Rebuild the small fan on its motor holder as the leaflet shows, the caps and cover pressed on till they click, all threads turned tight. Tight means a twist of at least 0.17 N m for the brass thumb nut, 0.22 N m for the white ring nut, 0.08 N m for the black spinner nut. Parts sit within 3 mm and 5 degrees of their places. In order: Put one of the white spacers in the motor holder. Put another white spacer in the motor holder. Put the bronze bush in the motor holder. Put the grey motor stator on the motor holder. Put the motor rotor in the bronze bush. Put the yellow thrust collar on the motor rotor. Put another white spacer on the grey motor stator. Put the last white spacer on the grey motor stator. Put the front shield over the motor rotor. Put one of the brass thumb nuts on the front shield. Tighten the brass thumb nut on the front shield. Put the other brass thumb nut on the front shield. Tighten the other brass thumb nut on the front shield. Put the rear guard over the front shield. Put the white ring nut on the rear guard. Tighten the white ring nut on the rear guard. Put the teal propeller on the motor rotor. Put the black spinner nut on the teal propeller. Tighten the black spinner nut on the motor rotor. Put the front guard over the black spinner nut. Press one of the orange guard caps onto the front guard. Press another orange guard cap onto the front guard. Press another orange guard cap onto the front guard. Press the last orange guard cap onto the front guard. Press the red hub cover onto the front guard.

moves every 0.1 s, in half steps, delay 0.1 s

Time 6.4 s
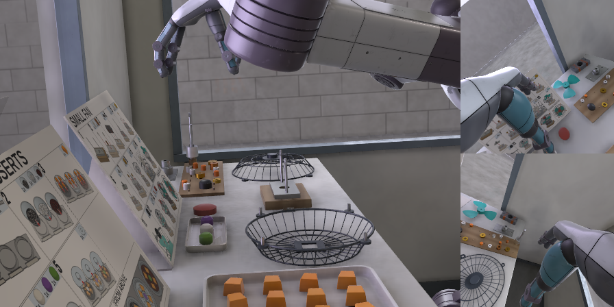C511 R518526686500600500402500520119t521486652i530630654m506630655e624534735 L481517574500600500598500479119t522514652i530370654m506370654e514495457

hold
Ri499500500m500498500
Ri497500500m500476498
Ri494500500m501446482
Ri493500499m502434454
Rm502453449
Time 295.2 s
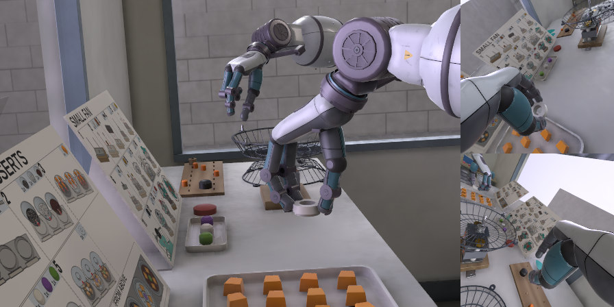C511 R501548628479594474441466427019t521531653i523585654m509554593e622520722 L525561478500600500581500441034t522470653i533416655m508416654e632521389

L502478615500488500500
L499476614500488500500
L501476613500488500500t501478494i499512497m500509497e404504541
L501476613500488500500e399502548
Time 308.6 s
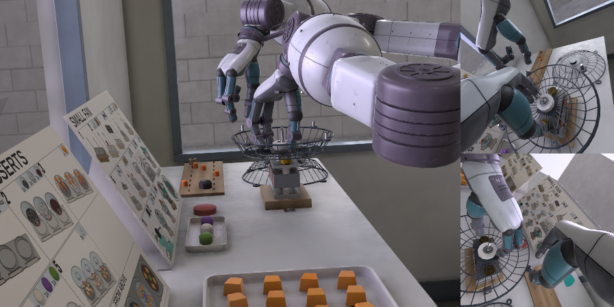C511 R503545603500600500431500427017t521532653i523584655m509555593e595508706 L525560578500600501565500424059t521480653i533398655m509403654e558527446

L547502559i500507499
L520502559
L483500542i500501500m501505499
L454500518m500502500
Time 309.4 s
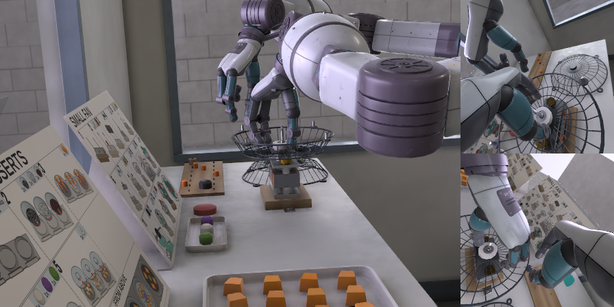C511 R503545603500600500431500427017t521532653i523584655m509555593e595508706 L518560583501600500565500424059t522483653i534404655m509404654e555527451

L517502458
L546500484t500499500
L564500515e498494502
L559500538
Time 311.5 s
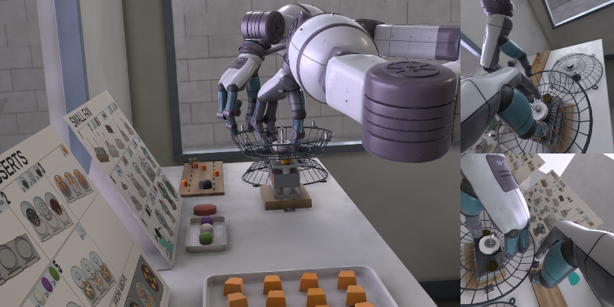C511 R503554603500600500431500427017t521532653i523584655m509555593e596512707 L524560583500600500565500424056t521480653i534404655m509404654e556527451

hold
Rt500502500i500498500
Rt500505500i500495500
Rt500505500i500495500
Rt500505500i501495500
Rt500505500i501495500m500499500
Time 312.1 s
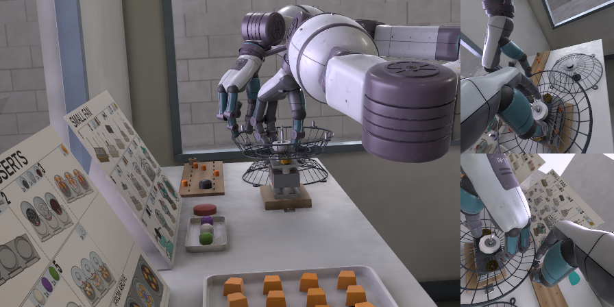C511 R503554603500600500431500427010t521536653i523579655m509555593e596512707 L524560583500600500565500424056t521480653i534404655m509404654e556527451

Rt500504500i501495500
Rt500505500i500495500
Rt500501500i500499500
Rt500505498i500495498m500500498
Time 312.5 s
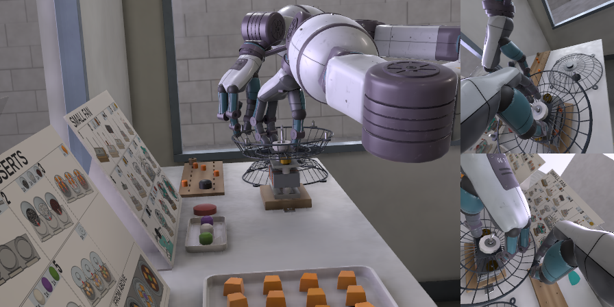C511 R503554603500600500431500427004t521540654i524575656m509554593e596512707 L524560583500600500565500424056t521480653i534404655m509404654e556527451

Rt501509497i502491497m500499496
Rt501512496i502488496
Ri502489497m500500496
Rm500500496
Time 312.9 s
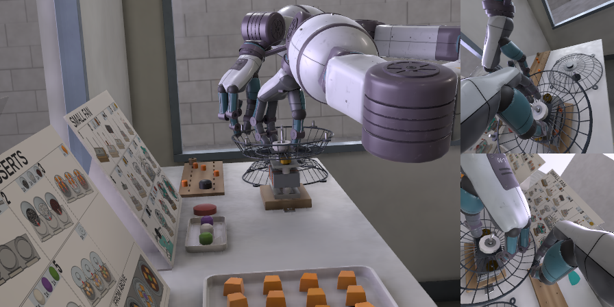C511 R503554603500600500431500427002t522541653i524574655m509553589e596512707 L524560583500600500565500424056t521480653i534404655m509404654e556527451

Rm500500496
Rm500500496
hold
Rm500500496 L514500512
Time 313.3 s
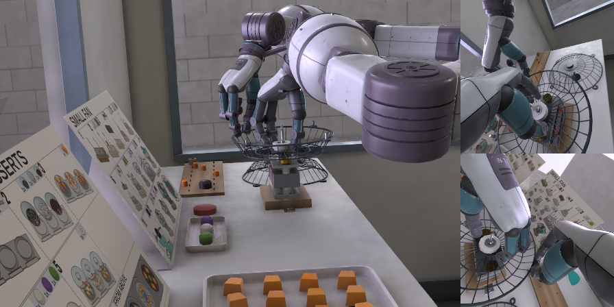C511 R503554603500600500431500427002t522541653i524574655m509554584e596512707 L524560583500600500565500424056t521480653i534404655m509404654e556527451

L538500532
Rm500501497 L533498539
L493498528e488492524
L451500500
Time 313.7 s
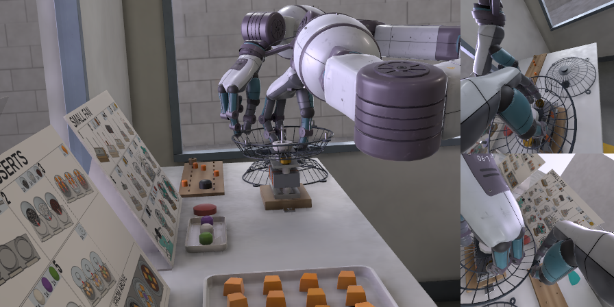C511 R503554603500600500431500427003t522541653i524574655m509554580e596512707 L529560589500600500565500424056t521480653i534404655m509404654e554527455

Rm500501498 L436500470
L446500448
L465500439t495494500
L497502450t497493500
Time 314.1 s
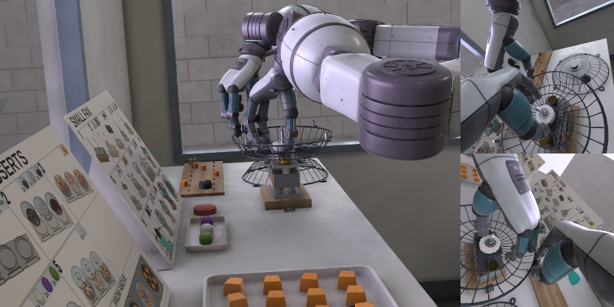C511 R503554603500600500431500427003t521542653i524574655m509556578e596512707 L518560581501600500565500424057t522482653i534404655m509404654e556527450

L533500468t499498500e519496466
L557500498t501500500e506492489
L566500529t501501500
L556502551
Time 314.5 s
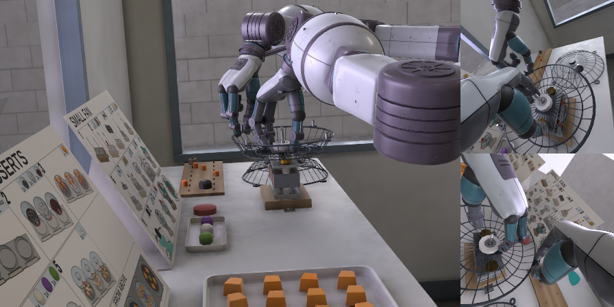C511 R503554603500600500431500427003t521542653i524574655m509556578e596512707 L525560578500600501565500424059t521480653i533397655m509404654e559527445

L535502561i500508500
L503500550i500503500m501506499
L469500532i500501500
L443500502i500499500m500501500e497496507
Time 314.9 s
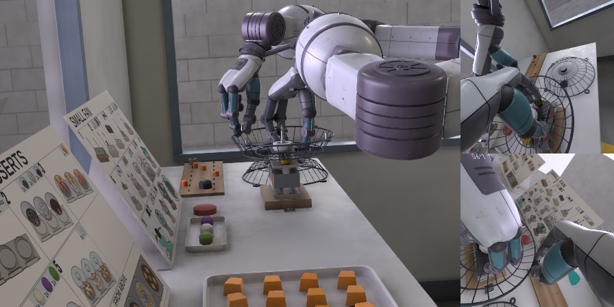C511 R503554603500600500431500427003t522542653i524574655m509556578e596512707 L529560589500600500565500424055t521480653i534405655m509404654e554527454

L434500473e509496480
L446498448m500499500
L465500439t495493499
L499502449t497493499
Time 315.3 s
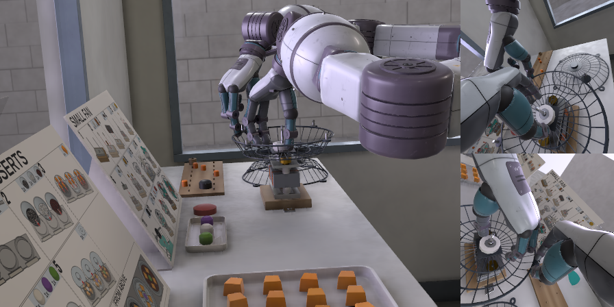C511 R503554603500600500431500427003t521542653i524574655m509556578e596512707 L518560581501600500565500424057t522482653i534404655m509404654e556527450

L533502470t499498500
L557500500
L566500527t501501500e491494516
L556502551t501501500e478492538
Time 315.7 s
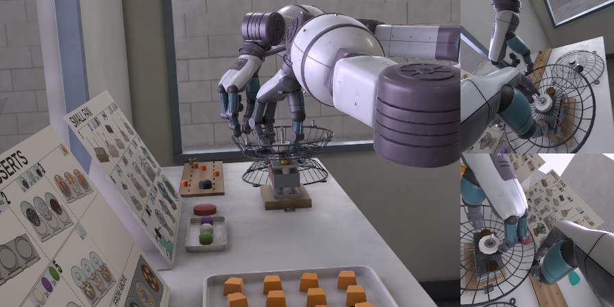C511 R503554603500600500431500427003t522541653i524574655m509556578e596512707 L526560580500600501565500424059t521480653i534398655m509402654e558527447

L535500561i500508499
L503500552i500503499m500506499
L469500530i500501500
L443500500i500499500m500501500
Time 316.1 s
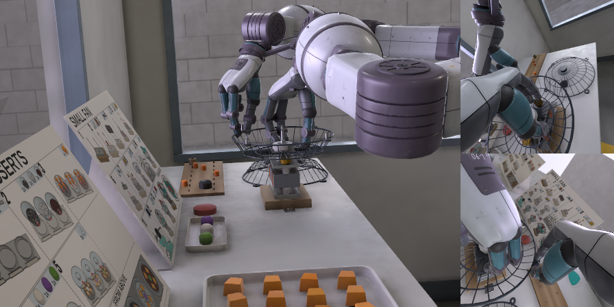C511 R503554603500600500431500427003t521541653i524574655m509556578e596512707 L529560589500600500565500424056t521480653i534405654m509403654e554527454

L434498471
L447498450i500499500e518498462
L465500439t495493499e525496447
L497502450t496493499
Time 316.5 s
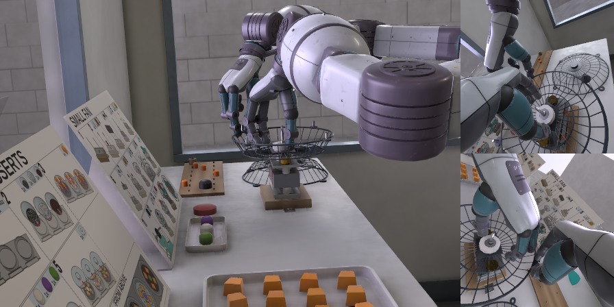C511 R503554603500600500431500427003t521541653i524574655m509556578e596512707 L518560581501600500565500424057t522482653i534404654m509404654e556526450

L533502468t499498500
L557500500
L566500529
L546502543t501501500
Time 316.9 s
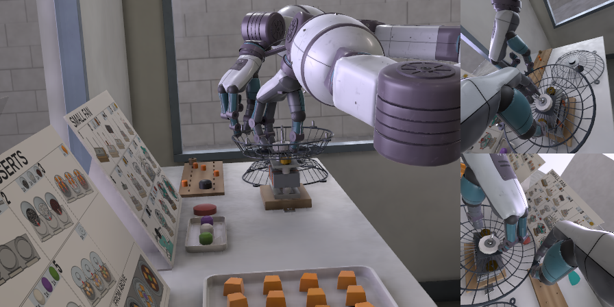C511 R503554603500600500431500427003t521541653i524574655m509555578e596512707 L526560580500600501565501424059t521480653i533397655m509403654e558527447

L508502537i501508500
L479500518i500503500
L474500500i500501500m500504500e497494507
L483500493i500499500m500501500
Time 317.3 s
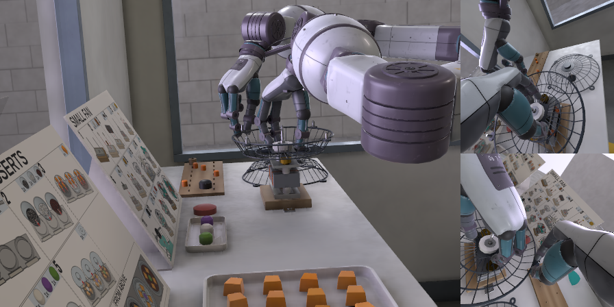C511 R503554603500600500431500427003t521541653i524574655m509555578e596512707 L526560584500600500565500424056t522480653i534405655m509404654e556527451

hold
Lm500499500
Rt502510497i501488496
hold
L505500503
L526500522
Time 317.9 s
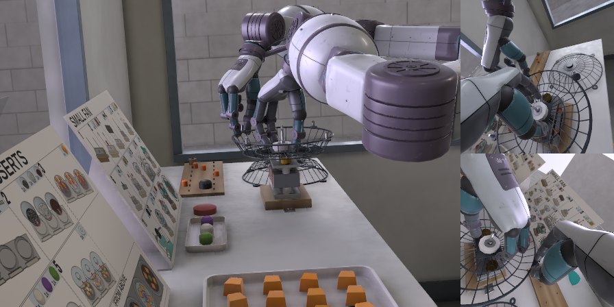C511 R503554603500600500431500427004t522541653i524574655m509555578e596512707 L524560583500600500565500424056t522481653i534404655m509404654e556527451

L541498540
L515498538
L469498518
L438500484e503496493
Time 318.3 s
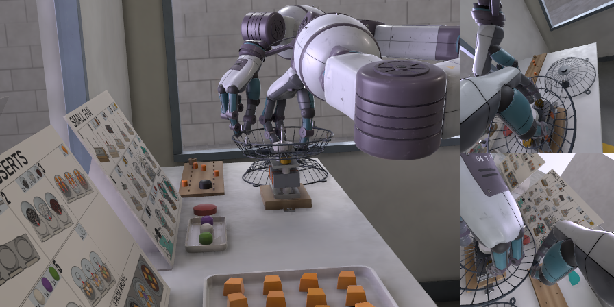C511 R503554603500600500431500427004t522541653i524574655m509555578e596512707 L528560590500600500565500424056t522481653i534404655m509404654e553527456

L438500458e513496471
L455498441t496495500e522498454
L478500441t493490500e526502449
L517502458t498495500
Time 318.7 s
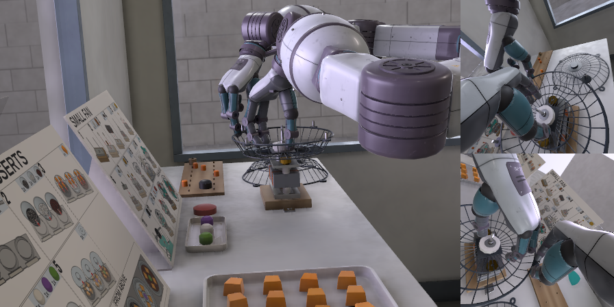C511 R503554603500600500431500427004t522541653i524574655m509555578e596512707 L519560583501600500565500424060t523484653i534404655m509404654e555526451

L548500482t500499500
L564500515t501501500
L562500540
L547502559i501507500
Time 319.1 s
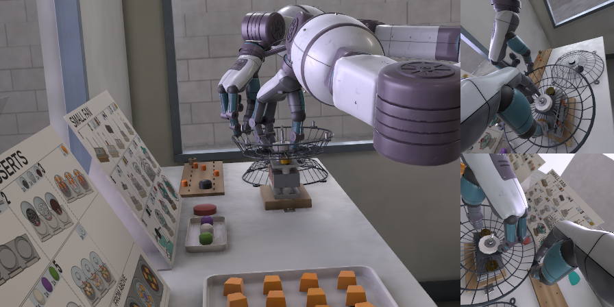C511 R503554603500600500431500427004t522540653i524573655m509555578e596512707 L526560580500600501565501424059t521480653i534398655m509403655e557527448

L520500559i500505500e473492553
L485500543i500501500m500505499
L454500518m500501500
L438500484
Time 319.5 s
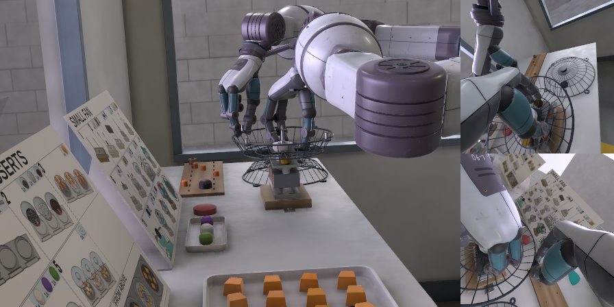C511 R503554603500600500431500427004t522541653i524573655m509555578e596512707 L528560590500600500565500424056t522480653i534405655m509404654e553526456

L438500458
L456498443t496496500
L478500441t493491499e526498449
L517502458
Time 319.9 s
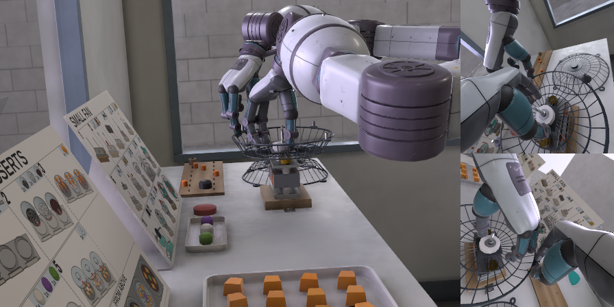C511 R503554603500600500431500427004t522540653i524573655m509555578e596512707 L519560583501600500565500424059t523484654i534404655m509404655e555527452

L545498480t500499500
L564500515
L562500542
L549502559e474494549
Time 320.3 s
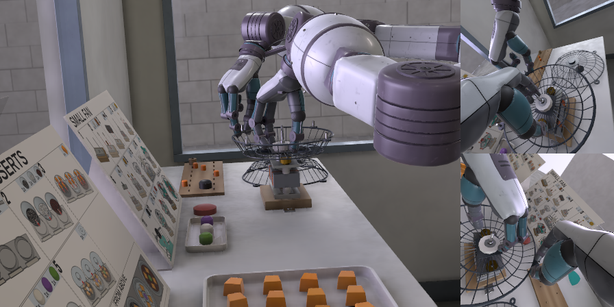C511 R503554603500600500431500427004t522540653i524573655m509555578e596512707 L524560578500600501565501424059t521480653i533398655m509404655e558527446

L520500557i500504500e474492551
L485500541i500501500m500505499
L454500518m500501500
L438500484
